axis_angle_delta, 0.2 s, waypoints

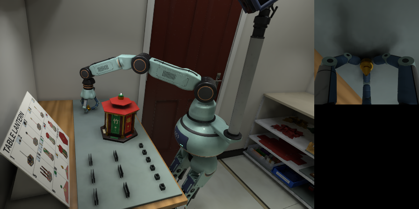R 564 -394 17, 1 -1 -100, -57 82 -1, 35, tips 0 -25 132, 22 13 132, -23 13 132. Base. Camera 664 823 626, -40 -82 -40, -92 38 13

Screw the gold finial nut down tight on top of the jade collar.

gripper: 2.8; thumb: 0.0 0.3 0.0; index: -0.4 -0.2 0.0; middle: 0.4 -0.2 0.0
base: 0.0 0.0 0.0
